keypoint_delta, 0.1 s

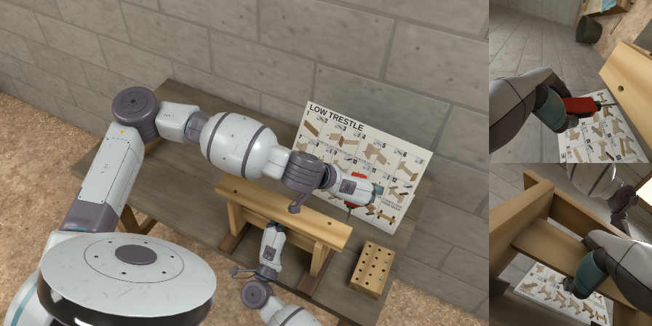R 80 1121 715, 46 19 86, 10 -98 17, 22, tips 22 30 149, 30 80 151, 6 65 151. L 265 944 688, 31 71 63, -90 1 43, 35, tips 20 -28 153, 27 -83 154, 5 -83 154. Base. Camera 1222, -3 77 64, 100 4 0

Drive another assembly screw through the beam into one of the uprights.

R500499500501488502498517497t504541487i500485496m500492497 L521500450511500495485500510t502449479i502534486m501518493 B500500500
